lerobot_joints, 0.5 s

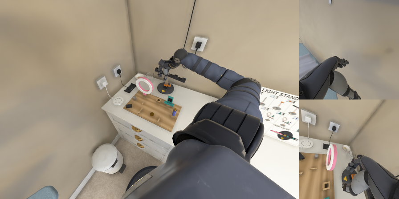R joints -14 75 19 106 63 -65 31, 482 -509 265, 1 6 -100, 96 -28 -1, 39, tips 15 20 124, 24 74 125, 7 75 125, -10 40 65, -21 39 59. L joints 72 117 -68 135 45 -53 133, 428 500 429, 76 -21 -62, -26 -96 0, 96, tips 15 12 123, 21 -106 124, 4 -106 125, -13 -107 122, -28 -104 102. Torso joints 797. Base. Head -42 49. Camera 108 -52 704, 48 -43 -76, -67 -74 0
{"right_j1.pos": -14.1, "right_j2.pos": 75.4, "right_j3.pos": 19.4, "right_j4.pos": 106.2, "right_j5.pos": 63.0, "right_j6.pos": -64.5, "right_j7.pos": 30.7, "right_grip.pos": 41, "right_thumb_x.pos": 15.3, "right_thumb_y.pos": 19.7, "right_thumb_z.pos": 124.0, "right_index_x.pos": 23.7, "right_index_y.pos": 73.8, "right_index_z.pos": 124.9, "right_middle_x.pos": 6.5, "right_middle_y.pos": 74.6, "right_middle_z.pos": 124.6, "right_ring_x.pos": -9.8, "right_ring_y.pos": 40.2, "right_ring_z.pos": 65.4, "right_little_x.pos": -21.4, "right_little_y.pos": 39.2, "right_little_z.pos": 58.9, "left_j1.pos": 71.8, "left_j2.pos": 117.3, "left_j3.pos": -68.5, "left_j4.pos": 135.3, "left_j5.pos": 45.4, "left_j6.pos": -52.9, "left_j7.pos": 133.1, "left_grip.pos": 100, "left_thumb_x.pos": 15.0, "left_thumb_y.pos": 12.0, "left_thumb_z.pos": 123.1, "left_index_x.pos": 21.1, "left_index_y.pos": -105.7, "left_index_z.pos": 124.2, "left_middle_x.pos": 4.0, "left_middle_y.pos": -106.2, "left_middle_z.pos": 125.3, "left_ring_x.pos": -12.5, "left_ring_y.pos": -106.9, "left_ring_z.pos": 121.5, "left_little_x.pos": -28.2, "left_little_y.pos": -104.4, "left_little_z.pos": 102.2, "t1.pos": 796.5, "forward.pos": 0.0, "left.pos": 0.0, "turn_left.pos": 0.0, "pan.pos": -41.9, "tilt.pos": 49.4}

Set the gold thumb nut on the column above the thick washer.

{"right_j1.pos": -19.2, "right_j2.pos": 70.0, "right_j3.pos": 23.8, "right_j4.pos": 114.6, "right_j5.pos": 70.1, "right_j6.pos": -64.4, "right_j7.pos": 11.0, "right_grip.pos": 45, "right_thumb_x.pos": 14.4, "right_thumb_y.pos": 17.9, "right_thumb_z.pos": 124.4, "right_index_x.pos": 23.7, "right_index_y.pos": 75.7, "right_index_z.pos": 125.4, "right_middle_x.pos": 6.5, "right_middle_y.pos": 76.5, "right_middle_z.pos": 125.1, "right_ring_x.pos": -9.9, "right_ring_y.pos": 40.2, "right_ring_z.pos": 66.4, "right_little_x.pos": -21.4, "right_little_y.pos": 39.2, "right_little_z.pos": 60.0, "left_j1.pos": 71.8, "left_j2.pos": 117.2, "left_j3.pos": -68.5, "left_j4.pos": 135.3, "left_j5.pos": 45.4, "left_j6.pos": -53.0, "left_j7.pos": 133.2, "left_grip.pos": 100, "left_thumb_x.pos": 15.0, "left_thumb_y.pos": 11.9, "left_thumb_z.pos": 123.1, "left_index_x.pos": 21.1, "left_index_y.pos": -105.6, "left_index_z.pos": 124.2, "left_middle_x.pos": 4.0, "left_middle_y.pos": -106.2, "left_middle_z.pos": 125.3, "left_ring_x.pos": -12.6, "left_ring_y.pos": -106.9, "left_ring_z.pos": 121.5, "left_little_x.pos": -28.2, "left_little_y.pos": -104.3, "left_little_z.pos": 102.2, "t1.pos": 796.5, "forward.pos": 0.0, "left.pos": -0.1, "turn_left.pos": 0.0, "pan.pos": -41.9, "tilt.pos": 49.4}
